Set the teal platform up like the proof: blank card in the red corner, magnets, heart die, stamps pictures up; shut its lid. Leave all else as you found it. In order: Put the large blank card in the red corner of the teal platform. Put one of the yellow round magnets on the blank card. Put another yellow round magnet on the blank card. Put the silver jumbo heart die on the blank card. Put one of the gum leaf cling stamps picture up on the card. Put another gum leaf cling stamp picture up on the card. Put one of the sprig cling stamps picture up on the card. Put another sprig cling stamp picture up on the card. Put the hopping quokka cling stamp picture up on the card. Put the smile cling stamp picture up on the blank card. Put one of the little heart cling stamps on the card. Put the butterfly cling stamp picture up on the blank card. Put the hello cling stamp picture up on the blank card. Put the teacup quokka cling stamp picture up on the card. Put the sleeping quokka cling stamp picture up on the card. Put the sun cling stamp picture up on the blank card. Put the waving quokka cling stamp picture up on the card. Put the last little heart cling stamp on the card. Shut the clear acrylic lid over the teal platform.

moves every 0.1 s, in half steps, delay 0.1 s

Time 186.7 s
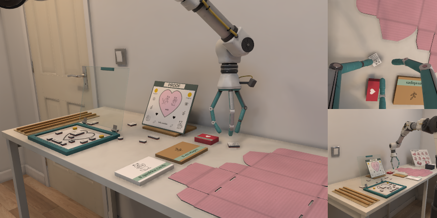C514 R556586500498599487409492459056t500465699i529517699m470517700e490460477

R503510497500502497500
hold
hold
hold
hold
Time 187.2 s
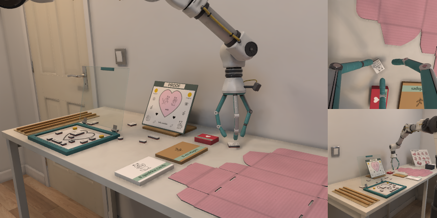C514 R557588500499599486409493460056t500465699i529517699m470517700e490462477

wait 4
R496496499500492500500t500505500i496498500m504498500
R494496500501484499500t500504499i495497499m505497499
R494496500503468497500t500501500i499499500m501499500
R494496500503454494500t500502500i498499500m502499500
R494498500501442493500t500506499i493496499m507496499
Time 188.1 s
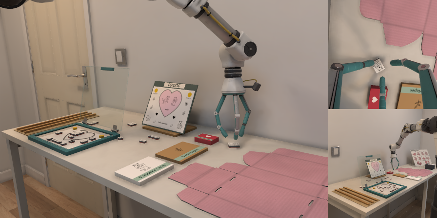C514 R558588500501599487413494450049t500469699i526515699m474515699e490459477

R494498500501434493500t500501500i499499500m501499500
R494498500500428492500i502501501
R494498500497426492500m496502501
R496498502495426490500
R496498502495428490500
